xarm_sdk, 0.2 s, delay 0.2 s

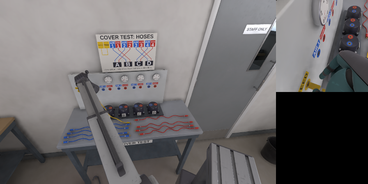R 723 -535 1097, 67 -28 -69, -72 -48 -50, 8, tips 15 28 121, 15 69 123, 7 34 80, -8 30 74, -18 30 69. Base. Head -64 35. Camera -8 90 1696, 35 -74 -58, -90 -43 0
arm.set_servo_cartesian([723.5, -534.9, 1096.8, -144.1, -31.6, -76.9])
arm.set_gripper_position(73)
arm.move_thumb(15.3, 28.2, 121.4)
arm.move_index(15.0, 68.6, 122.9)
arm.move_middle(6.9, 33.7, 80.2)
arm.move_ring(-7.8, 30.3, 73.8)
arm.move_little(-18.3, 30.3, 68.9)
base.move(0.0, 0.0, 0.0)
head.move(-64.3, 35.2)

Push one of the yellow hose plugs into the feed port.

arm.set_servo_cartesian([716.9, -534.7, 1105.8, -144.1, -31.6, -76.9])
arm.set_gripper_position(76)
arm.move_thumb(15.3, 27.7, 121.5)
arm.move_index(14.8, 66.7, 123.0)
arm.move_middle(5.9, 36.1, 86.8)
arm.move_ring(-8.8, 31.3, 76.8)
arm.move_little(-17.4, 31.7, 70.5)
base.move(0.0, 0.1, 0.0)
